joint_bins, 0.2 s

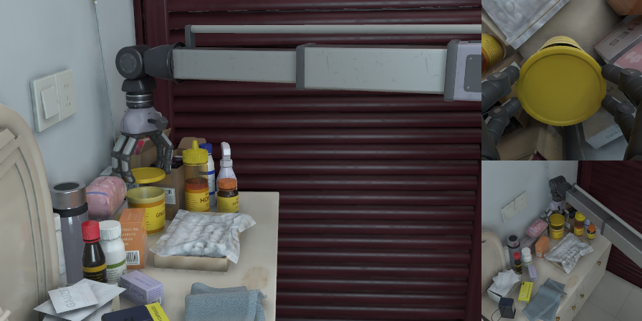R joints 63 240 247 0 -90 -67, 483 -865 703, 0 0 -100, 100 7 0, 80, tips 19 -49 147, 18 47 146, -18 50 146, -18 -53 146. Torso joints 619. Camera 1114 213 1069, -62 -73 -27, -76 65 -2

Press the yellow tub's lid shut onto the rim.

128 128 128 128 128 128 132 128 128 128 128 128 128 128 128 128 128 128 128 128
